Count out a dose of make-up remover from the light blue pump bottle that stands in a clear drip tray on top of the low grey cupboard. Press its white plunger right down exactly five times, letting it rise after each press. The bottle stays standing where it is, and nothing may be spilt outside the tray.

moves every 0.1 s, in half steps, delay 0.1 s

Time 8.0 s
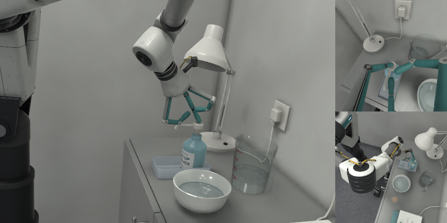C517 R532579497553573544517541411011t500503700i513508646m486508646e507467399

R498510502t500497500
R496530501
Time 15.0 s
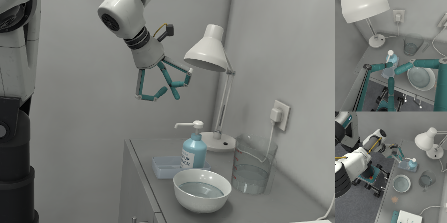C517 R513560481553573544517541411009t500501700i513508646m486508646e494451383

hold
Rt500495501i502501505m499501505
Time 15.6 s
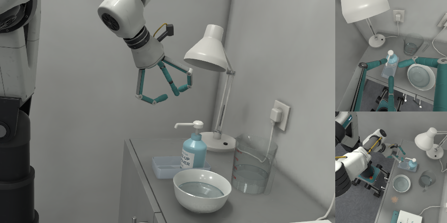C517 R513560481552573544517541411085t500452708i543525689m458525689e494451383

Rm477513505
Ri512507500m488507500
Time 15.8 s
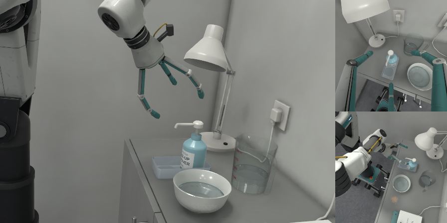C517 R513560481552573544517541411161t500412702i575543700m425543700e494451383

Rm493504499
hold
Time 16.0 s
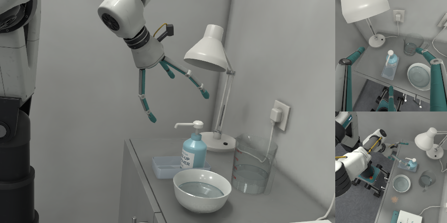C517 R513560481552573544517541411175t500404700i581547700m419547700e494451383

hold
hold
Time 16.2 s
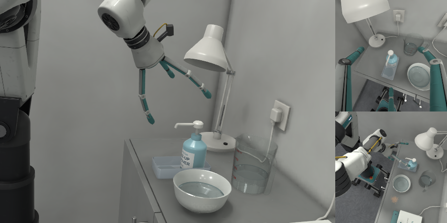C517 R513560481552573544517541411175t500404700i583548700m417548700e494451383

hold
hold
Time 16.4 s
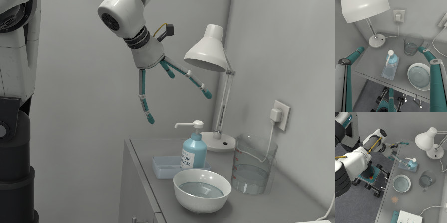C517 R513560481552573544517541411175t500404700i583548700m417548700e494451383

hold
hold
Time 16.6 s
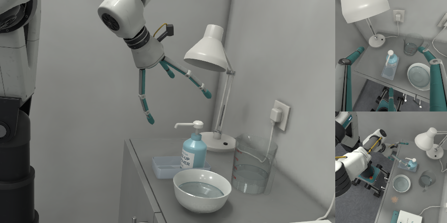C517 R513560481552573544517541411175t500404700i583548700m417548700e494451383

hold
hold
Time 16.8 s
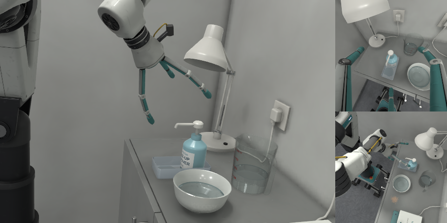C517 R513560481552573544517541411175t500404700i583548700m417548700e494451383

hold
hold
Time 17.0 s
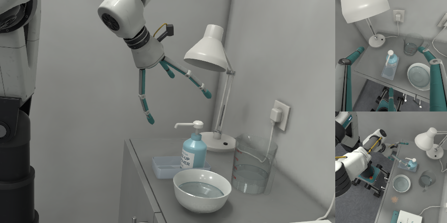C517 R513560481552573544517541411175t500404700i583548700m417548700e494451383

hold
hold
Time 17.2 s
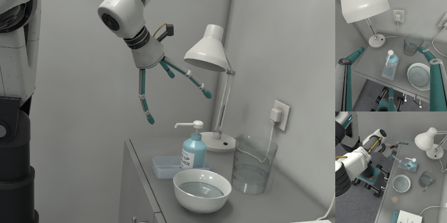C517 R513560481552573544517541411175t500404700i583548700m417548700e494451383

done
